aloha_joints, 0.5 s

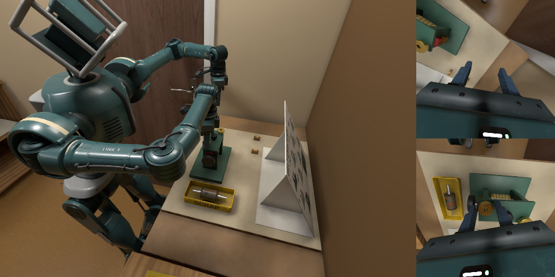R joints 93 2 -85 86 -87 96 -107, 405 79 174, 0 0 -100, -21 98 0, 41. L joints 111 70 -97 110 -79 99 56, 407 335 222, 1 0 -100, -26 97 0, 60. Torso joints 441. Base. Camera 512 -564 715, -12 77 -63, 99 17 2
[1.930, 1.216, -1.692, 1.920, -1.387, 1.728, 0.976, 0.54, 1.617, 0.026, -1.477, 1.505, -1.526, 1.667, -1.866, 0.37, 0.441, 0.000, 0.000, 0.000]

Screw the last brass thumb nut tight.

[1.930, 1.216, -1.692, 1.921, -1.387, 1.729, 0.976, 0.54, 1.619, 0.027, -1.480, 1.509, -1.527, 1.663, -1.757, 0.23, 0.441, 0.000, 0.000, 0.000]
